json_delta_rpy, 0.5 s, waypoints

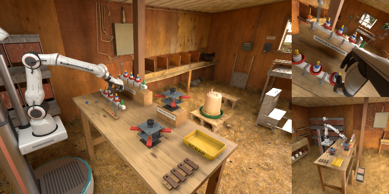R 634 -94 998, 5 17 -98, 100 1 5, 17, tips 24 40 155, 25 94 157, 9 62 105, -14 56 91, -30 55 83. Base. Camera 76 -1236 1522, 56 72 -41, 79 -61 0

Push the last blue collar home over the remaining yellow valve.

{"arm": {"position": {"x": -52.3, "y": 63.5, "z": 3.8}, "rotation": {"roll": -2.5, "pitch": 0.2, "yaw": -10.4}, "grip": 0.16, "thumb": {"thumb_x": 0.1, "thumb_y": -3.4, "thumb_z": 0.0}, "index": {"index_x": -1.0, "index_y": 3.0, "index_z": 0.0}, "middle": {"middle_x": 0.0, "middle_y": -0.1, "middle_z": 0.4}, "ring": {"ring_x": 0.0, "ring_y": 0.4, "ring_z": 2.0}, "little": {"little_x": 0.0, "little_y": 0.7, "little_z": 1.2}}}
